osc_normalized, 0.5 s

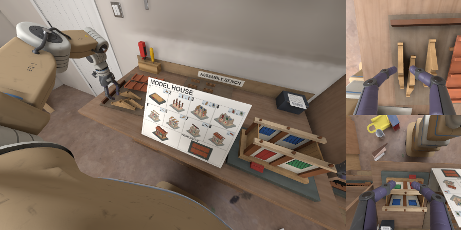R 293 -294 288, -1 0 -100, 1 100 0, 34, tips 0 -25 146, 0 25 147. L 430 576 88, 0 0 -100, 99 14 0, 27, tips 0 22 146, 0 -22 147. Base. Head 25 50. Camera 89 34 550, 58 27 -77, 42 -91 0

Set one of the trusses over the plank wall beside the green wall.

[-0.002, 0.001, 0.001, 0.000, 0.000, 0.000, 0.46, 0.000, 0.000, 0.000, 0.000, 0.000, 0.000, -0.034, -0.100, -0.010, -0.001, 0.001, -0.014, 0.58, 0.000, 0.000, 0.000, 0.000, 0.000, 0.000, 0.000, 0.000, 0.000, 0.000, 0.000]
